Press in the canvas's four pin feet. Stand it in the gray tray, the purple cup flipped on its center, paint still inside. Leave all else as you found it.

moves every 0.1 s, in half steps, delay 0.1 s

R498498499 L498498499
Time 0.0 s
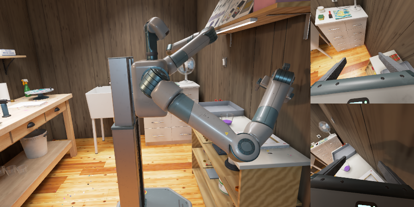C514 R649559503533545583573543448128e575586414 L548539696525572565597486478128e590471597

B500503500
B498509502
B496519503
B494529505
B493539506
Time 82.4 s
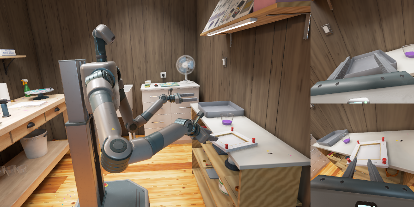C514 R572610493568545558541541419042e459579401 L579589640600500502502514401094e444632611

R467498491539512509500 L532522386496526511500
R477500494539514509500 L529522390496526511500
R482502498538516511500 L530520394496526511500
R489504501538518511500 L529520398494524511500
R496506501538518511500 L527518402494524511500e531490489
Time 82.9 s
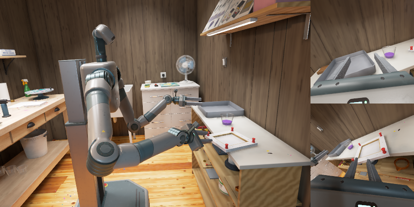C514 R565610490571532563531566432035e448581399 L586593615598508483482510402094e449631607

R497508501537520509500 L524516405494522511500e530490491
R499510502537522509500 L523516407495522509500
R497510503537522510500 L525518409495520509500
R497510501537524510500 L525516414497520509500
R498510499535524508500 L526518418497518509500
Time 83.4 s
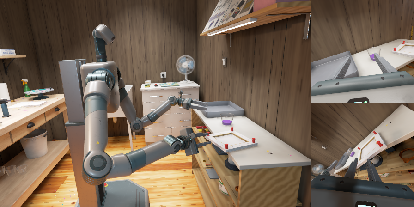C514 R565612491578520559516585450035e439597408 L592598594593515467466505406094e456629604

R497510501536526506500 L528522425497518508500
R499510502536526506500 L528524436496514505500
R499508502536526506500e448586615 L528528448497510503500
R498508499537526504500e450578622 L525526464499506504500
R498506499537528504500e453572630 L521524475499504502500
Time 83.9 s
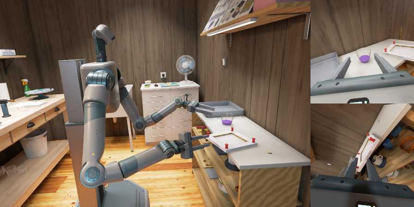C514 R565614491587510548504596473035e427617429 L598603578588518456455500411094e462626601

R497506501535528502500 L517518487
R497500501531526502500 L511512493
R497498501523518500500 L507506498
R497498501515512501500
hold
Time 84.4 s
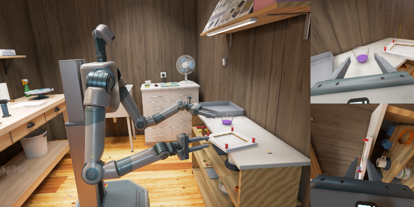C514 R565616490595501532500600497035e418630455 L602607574587519455454500411094e464625600

hold
hold
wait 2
R499496502
R499496504
hold
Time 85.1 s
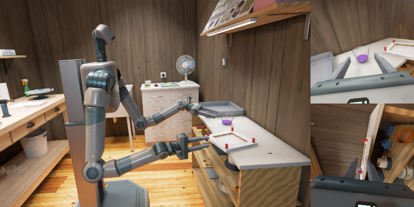C514 R565616490595501530499600500035e417631459 L602607574587519455454500411094e464624600

hold
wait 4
R503504503 L504502501
R511512506 L515506501
R525522513 L530514493e523488508
R538528517 L541520485500500500497
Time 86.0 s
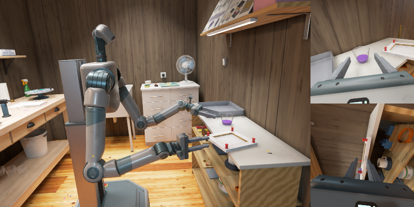C514 R565616491595500530500600500035e418631460 L603608574587519455454500411094e465624601

R548524521 L550526477
R552514520500500500493 L553526474500500500497
R552504520 L552526471
R549500519500500500496 L549524474500500500497
R535498514 L539518479
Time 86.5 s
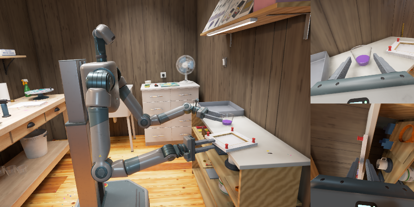C514 R576621495595500530500600500028e428632462 L614613569587519454454500411088e472620600

R520496509 L525512488
R507498504 L513504494
L503500499
hold
R498496499500500500493 L497498501500500500497
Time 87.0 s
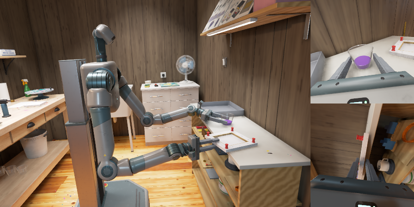C514 R581621496595500530500600500026e433632464 L620616566587519454454500411085e477617599

hold
L497498501500500500497
R499498502500500500493
L497498501500500500497
R499498502500500500495
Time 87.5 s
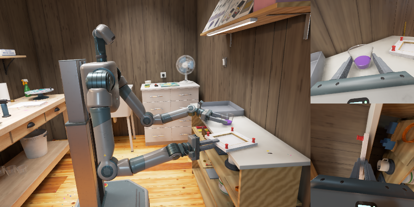C514 R581621496595500530500600500014e433632464 L620616566587519455454500411079e477617599

R497498501 L497498501500500500497
R497498501500500500495
R497498501500500500504
hold
hold
L497498501500500500497
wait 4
L498500499
hold
hold
R497492501 L497494501
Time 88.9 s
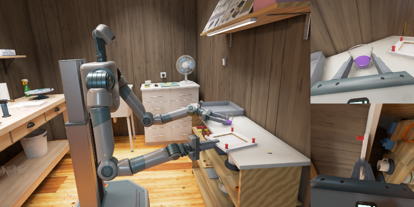C514 R581621496595500530500600500012e433632464 L620616566587519455454500411074e477617599

R497482501 L497486501
R497460501e509502505 L497462501
R497436501501498498500e514502509 L497436501
R492416504501494498500e520500503 L496414501
R484404509501490496500e522496491 L489404501500504500500
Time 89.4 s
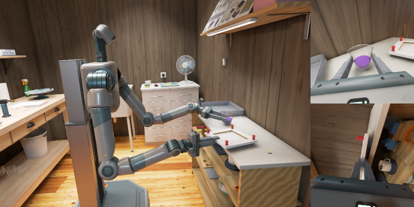C514 R581615496595501531499600500012e434633466 L619610566587519455454500411074e478616598

R473398518501482496500 L472398497500510500500
R462396525499472496500 L450398491500518500500e512494527
R451396532499464497500 L424404487500528500500
R443398538501458498500 L404410484501536498500
R441400541501456498500 L389430483499542497500
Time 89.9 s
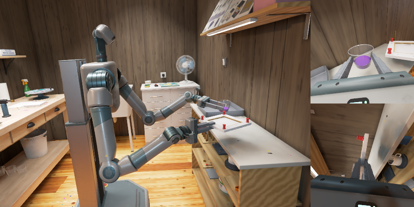C514 R574594501588500547500600500012e438630456 L611590564581520445444500417074e480615600

R443400544501454498500e551424369 L382450481498544499500
R445400544501454498500e560418381 L380474480498546499500
R447400545501454498500 L380488480500546500500
R446410547501454498500 L379496482500546500500
R448424548501454498500 L379498482500546500500
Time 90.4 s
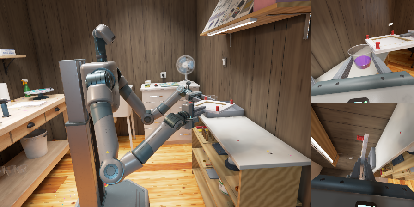C514 R562573510568500573500600500012e448615430 L586581561560520423421500438074e477617612

R451448551503456499500 L376500479498546499500
R455472552500458500500 L375500476498548499500
R457488557500458500500 L375498476501548498500
R457498559497458501500 L377498477501548498497
R456502561497456501500 L381496478501546498500
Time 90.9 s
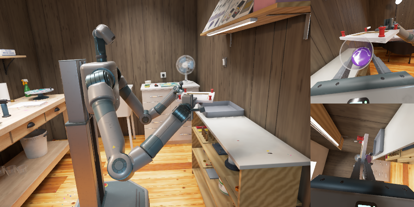C514 R552564520539499592501600501013e459606423 L561582557532519407406499467072e472620622

R455504563496456501500 L388498481501542498497
R457502564496458499500 L405496482501536498500
R460500560496460499504 L429498486503528499497
R472504545494474500504 L456498491
R499498497501502498500 L501498503500498500500
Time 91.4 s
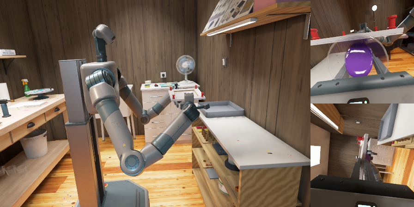C514 R544563532510496599500600504014e470607431 L541582555508518402400500492067e468621627

R506498483498510499504
hold
R503498497498504499504
L502498501502500501497
hold
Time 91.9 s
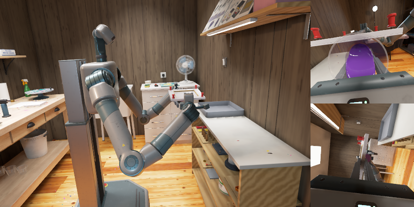C514 R544563530513496599501600504013e469607431 L542582555510517402400500490066e468621627

R499500502 L499506504513500500513
R498496493 L495532520547500504500
R496494475 L493560538576500507500e563440576
R492488432500500500504 L493576551586500508500e567432582
R486488392 L494574549571498509497e551440574
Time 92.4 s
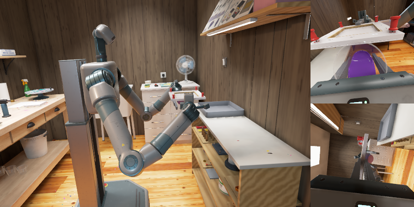C514 R544563528513497599501600503012e469606429 L542588559509543410400500491079e473617633

R483488363 L495556532545498505500e526458560
R483488370 L497536516520500503490e507478542
R487490413
R493494459 L499506504500500500505
hold
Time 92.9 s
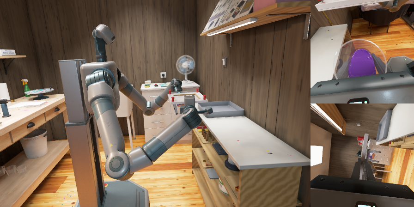C514 R541561504513497599500600503012e459601418 L541598564507565424400500490075e479609645

hold
hold
hold
hold
hold
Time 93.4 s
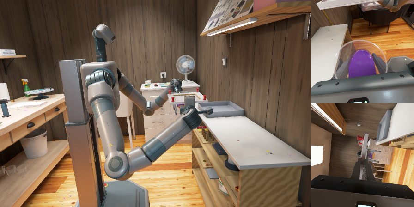C514 R541561504513497599500600503012e458601418 L541598564508565424401500490079e478609645

hold
hold
hold
hold
hold
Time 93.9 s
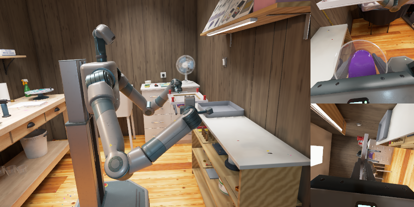C514 R541561504513497599500600503012e458601418 L541598564508565424401500490079e478609645

R499498504
R499498510
R499498521500498500500
R500500544500496500500
R502502568502494501500e536516536
